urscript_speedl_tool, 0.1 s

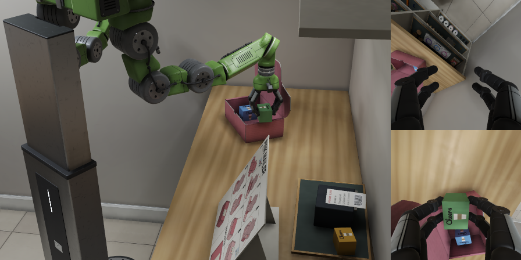R 233 934 1841, 0 100 -1, -100 0 -9, 43, tips 18 -29 146, 18 30 146, -18 29 146, -18 -30 146. L -216 844 2235, 47 88 -4, -44 27 86, 70, tips 18 43 147, 18 -43 147, -18 -43 147, -18 43 147. Base. Camera 1931, -1 48 88, 100 3 0

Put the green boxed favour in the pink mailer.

speedl(in_tool([-0.239, 0.024, 0.002, 0.03, 0.01, -0.39]), a=5) # right
rq_move(198) # right
set_thumb([0.000, 0.000, 0.000]) # right
set_index([0.000, 0.000, 0.000]) # right
set_middle([0.000, 0.000, 0.000]) # right
set_ring([0.000, 0.000, 0.000]) # right
speedl(in_tool([0.000, 0.000, 0.000, 0.00, 0.00, 0.00]), a=5) # left
rq_move(114) # left
set_thumb([0.000, 0.000, 0.000]) # left
set_index([0.000, 0.000, 0.000]) # left
set_middle([0.000, 0.000, 0.000]) # left
set_ring([0.000, 0.000, 0.000]) # left
set_base([0.000, 0.000, 0.00])
